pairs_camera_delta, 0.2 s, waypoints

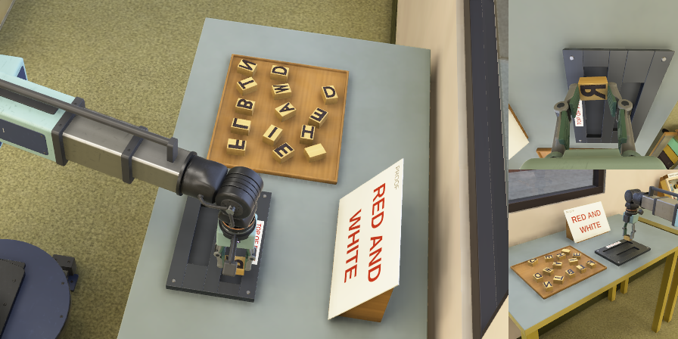R -39 181 1610, -6 62 79, -99 -11 1, 41. Camera 1439, 6 -62 -78

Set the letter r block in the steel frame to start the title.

position x=-4 y=+7 z=-2 rotation rx=-0.6 ry=+1.6 rz=+1.9 grip=-15
